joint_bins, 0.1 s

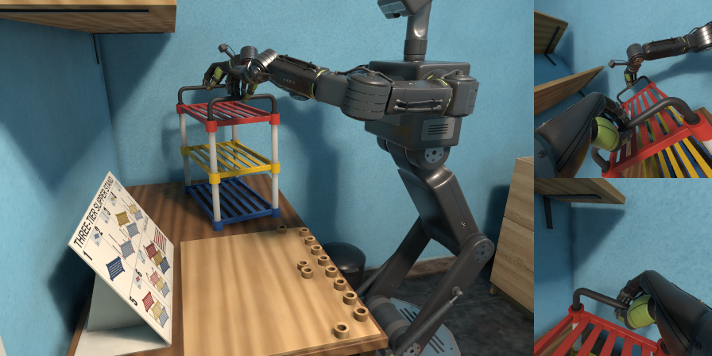R joints 72 58 -46 92 18 -89 91, 608 -501 439, 59 -17 -79, 24 -90 37, 10, tips 15 34 124, 21 59 125, 4 59 124, -13 55 121, -28 57 109. L joints 94 21 -80 82 120 -33 -29, 531 -126 440, 14 -56 -82, -18 80 -57, 10, tips 16 -34 124, 22 -59 125, 5 -60 125, -13 -59 122, -28 -57 109. Torso joints 460. Base. Camera 740 1047 591, -22 -92 -34, -97 24 -2

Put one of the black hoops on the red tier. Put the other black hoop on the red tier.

128 128 128 128 128 128 128 0 127 120 130 129 133 130 127 130 129 128 128 128 128 128 128 128 128 128 128 128 128 128 0 128 135 131 128 122 130 128 126 130 128 127 129 128 128 128 128 128 128 128
